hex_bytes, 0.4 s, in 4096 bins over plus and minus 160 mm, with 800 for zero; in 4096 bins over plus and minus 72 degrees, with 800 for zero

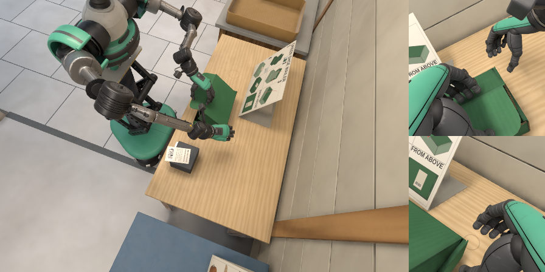R 157 921 461, 13 91 39, 99 -12 -3, 56, tips 15 11 125, 21 83 125, 4 82 126, -12 83 121, -27 85 109. L 49 848 584, -3 96 -26, -95 6 31, 56, tips 16 -11 125, 21 -82 125, 4 -83 126, -13 -83 122, -27 -85 109. Base. Camera 1840, 7 91 42, 100 -8 0

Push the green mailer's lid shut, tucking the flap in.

7E28AD90194276C71D6878008008008008008008008008008008008008008008008008008008008008006BB80080080080080080080D8037F4800800800800800800800800800
